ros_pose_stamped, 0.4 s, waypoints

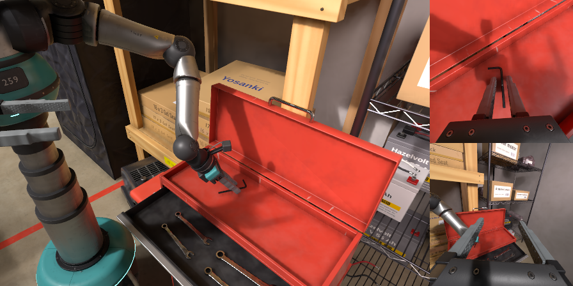R 383 -8 1144, 53 84 -7, 85 -53 2, 80. L 419 387 735, 31 53 -79, 86 -51 0, 22. Camera 828 -111 1376, -57 57 -59, 72 70 -1
right_pose: {position: {x: 0.3834, y: -0.0085, z: 1.1438}, orientation: {x: -0.637, y: -0.359, z: -0.600, w: 0.324}}
right_gripper: {position: 0.0800}
left_pose: {position: {x: 0.4186, y: 0.3868, z: 0.7347}, orientation: {x: -0.822, y: -0.468, z: -0.282, w: 0.160}}
left_gripper: {position: 0.0220}

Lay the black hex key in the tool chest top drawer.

right_pose: {position: {x: 0.3833, y: -0.0086, z: 1.1439}, orientation: {x: -0.637, y: -0.359, z: -0.600, w: 0.324}}
left_pose: {position: {x: 0.4187, y: 0.3867, z: 0.7347}, orientation: {x: -0.822, y: -0.469, z: -0.282, w: 0.159}}
left_gripper: {position: 0.0000}
